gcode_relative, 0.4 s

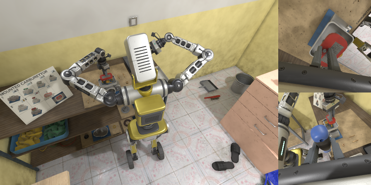R 324 -85 402, 5 83 -56, 100 -6 -1, 32. L 410 229 218, 0 0 -100, -89 -46 0, 16. Base. Camera -554 189 1057, 63 -16 -76, -27 -96 -1

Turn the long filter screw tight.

T1 G91 G1 X0.0 Y0.0 Z0.0 A0.0 B0.0 C0.0 S22.5
T2 G91 G1 X0.0 Y0.1 Z0.0 A-0.3 B0.2 C50.8 S15.7
